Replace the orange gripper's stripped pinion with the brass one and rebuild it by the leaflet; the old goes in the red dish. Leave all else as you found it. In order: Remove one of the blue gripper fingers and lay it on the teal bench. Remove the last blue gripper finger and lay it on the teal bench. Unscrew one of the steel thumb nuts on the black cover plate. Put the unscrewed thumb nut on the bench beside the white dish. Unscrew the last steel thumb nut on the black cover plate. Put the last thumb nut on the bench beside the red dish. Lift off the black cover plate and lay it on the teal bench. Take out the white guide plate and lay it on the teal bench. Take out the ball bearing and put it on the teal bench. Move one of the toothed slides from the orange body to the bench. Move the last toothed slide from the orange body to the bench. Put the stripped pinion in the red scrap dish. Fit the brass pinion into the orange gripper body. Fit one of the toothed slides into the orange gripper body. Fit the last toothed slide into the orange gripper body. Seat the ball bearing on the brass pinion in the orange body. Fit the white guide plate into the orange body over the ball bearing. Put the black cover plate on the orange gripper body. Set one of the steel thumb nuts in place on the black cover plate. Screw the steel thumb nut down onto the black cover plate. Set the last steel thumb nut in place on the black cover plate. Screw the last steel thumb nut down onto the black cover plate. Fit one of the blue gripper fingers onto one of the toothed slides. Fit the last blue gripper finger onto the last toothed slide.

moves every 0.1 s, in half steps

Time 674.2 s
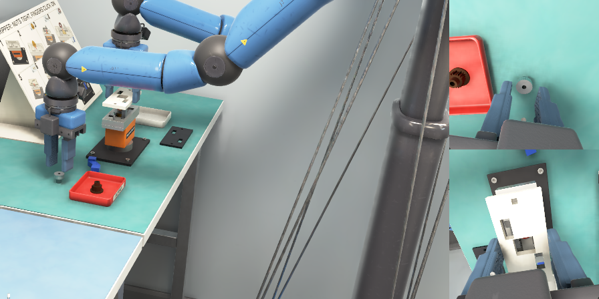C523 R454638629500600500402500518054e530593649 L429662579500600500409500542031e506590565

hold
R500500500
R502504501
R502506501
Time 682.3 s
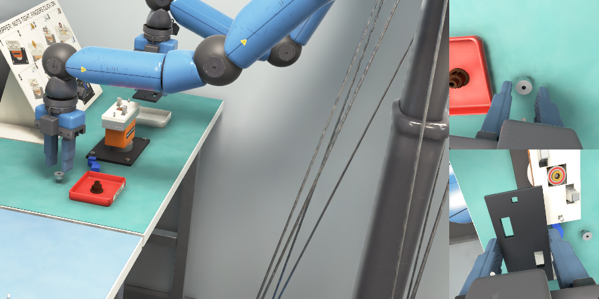C523 R467635641499600500402499518057e546602655 L428662579500600500409500542031e506590565

R429482438
R432500443
R448512456
R471518475
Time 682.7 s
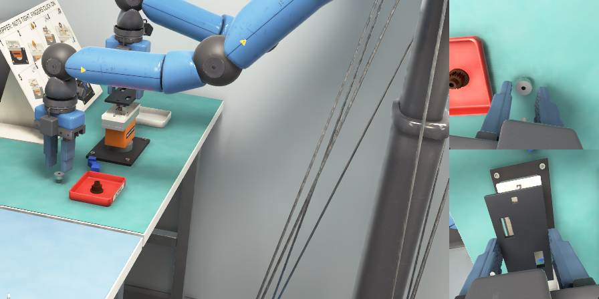C523 R454636630500600500402500518057e531594649 L428662579500600500409500542031e506590565

R488516489
hold
R502500501
hold
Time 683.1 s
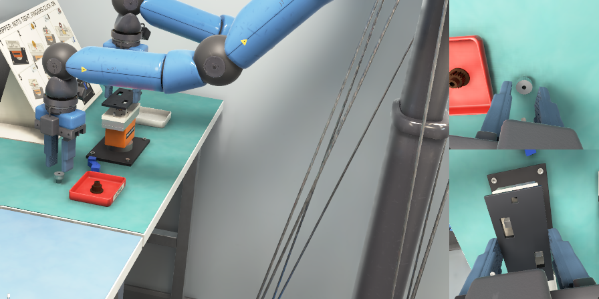C523 R454638629500600500402500518057e530593649 L429662579500600500409500542031e506590565

hold
R500500500 L500502500
R500502500 L500506500
R502504501 L500508500
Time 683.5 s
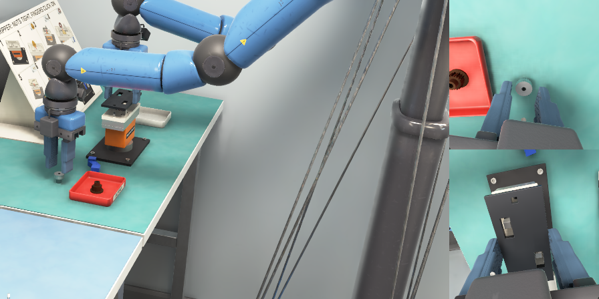C523 R454638629500600500402500518057e530593649 L428663579501600500409501542031e506589565

R502506501 L502510501
R502508501 L502510501
R500508500 L500510500
R500508500 L500510500
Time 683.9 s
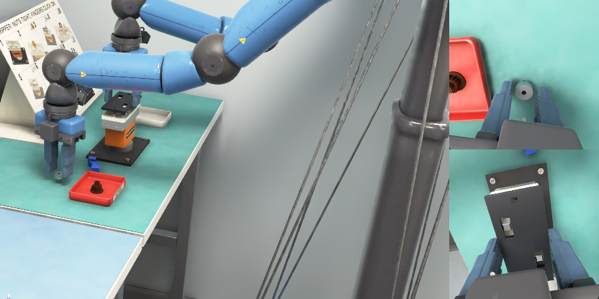C523 R454640629500600500402500518057e531593649 L429665579501600500409501542031e505589565

R500508500 L500510500
R503508500 L501508498
R503508500
R500506500
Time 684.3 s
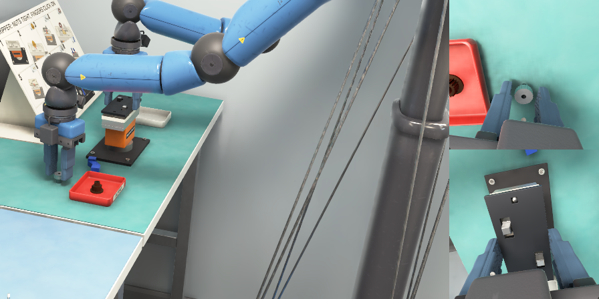C523 R454642629500600500402500518057e531594649 L428667579500600500409500542031e505589565

R497502500
R500500500 L502500501
R503500500
R504500498
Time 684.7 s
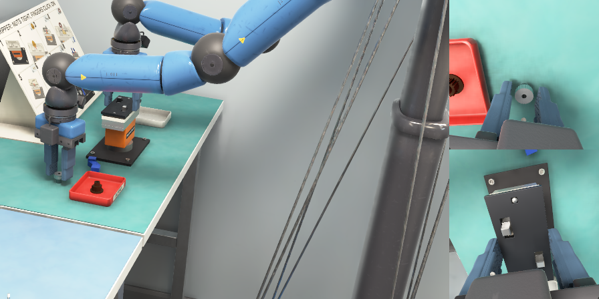C523 R454643629500600500402500518057e531594649 L429667579500600500409500542031e505589565

R501500498
hold
R500500503
R500502503
R500504500
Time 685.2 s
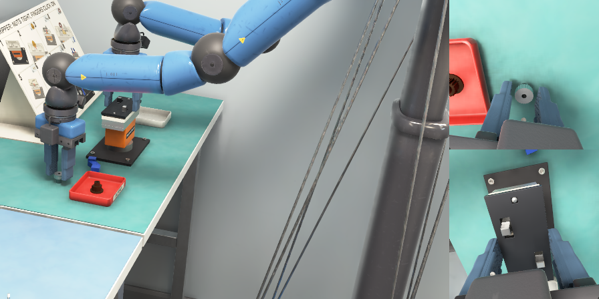C523 R454643630500600500402500518057e531594649 L429667579500600500409500542031e505589565

R501504498
hold
hold
R500502500500500500510 L500500500500500500470
hold
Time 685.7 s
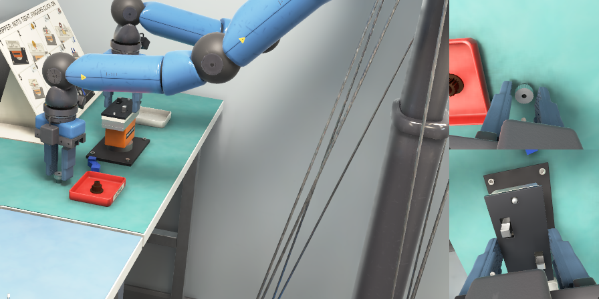C523 R454644629500600500402500518057e531593649 L429667579500600500409500542031e505589565

hold
hold
hold
hold
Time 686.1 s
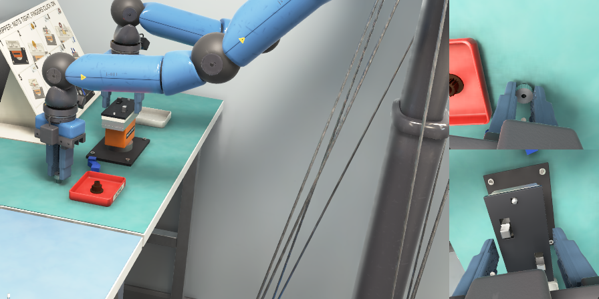C523 R454644629500600500402500518067e531594649 L429667579500600500409500542021e505589565

R500494500 L500496500
R500488500 L500492500
R497476508 L505478506500492500500
R495458521500502500500 L513456519500476500500
